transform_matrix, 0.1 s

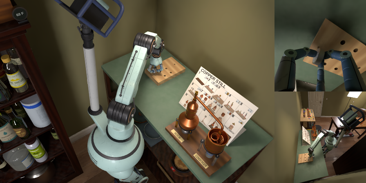R 484 324 930, 0 0 -100, 100 -1 0, 9, tips 0 -18 132, 7 6 131, -8 6 131. Base. Camera -357 -644 2157, 38 54 -75, 82 -57 0
matrix: 0.009 1.000 0.001 0.484 1.000 -0.009 0.003 0.324 0.003 0.001 -1.000 0.930; gripper: 0.009; thumb: 0.000 -0.018 0.132; index: 0.007 0.006 0.131; middle: -0.008 0.006 0.131
base: 0.000 0.000 0.000

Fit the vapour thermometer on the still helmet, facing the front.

matrix: 0.009 1.000 0.001 0.484 1.000 -0.009 0.002 0.323 0.002 0.001 -1.000 0.962; gripper: 0.000; thumb: 0.000 -0.012 0.129; index: 0.004 0.001 0.128; middle: -0.006 0.002 0.129
